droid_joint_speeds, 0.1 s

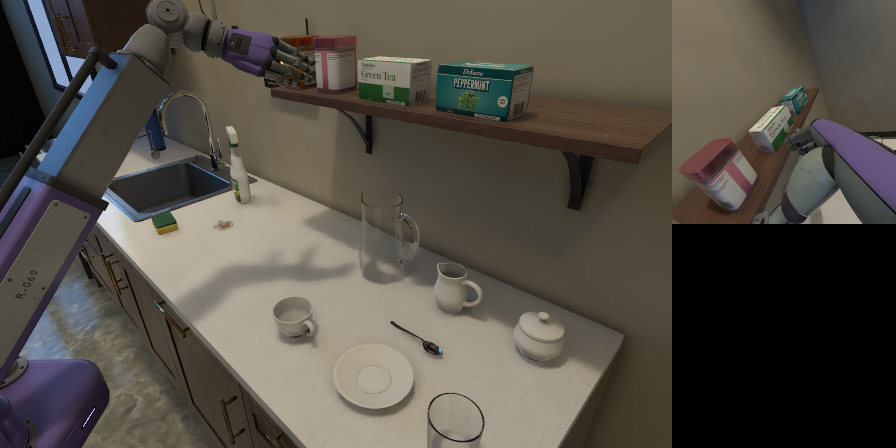R joints -57 132 212 -42 -78 105, 530 508 526, 54 69 -49, 79 -62 0, 93, tips 15 -8 122, 21 102 120, 4 103 123, -13 104 120, -29 100 99. Torso joints 561. Camera 657 -359 619, -5 88 -47, 100 3 -5

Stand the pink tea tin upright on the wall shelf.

[0.00, 0.02, -0.013, 0.00, -0.02, -0.02, 0.00, 0.000, 0.000, 0.000, 0.000, 0.000, 0.000, 0.000, 0.000, 0.000, 0.000, 0.000, 0.000, 0.000, 0.000, 0.000, 0.000]
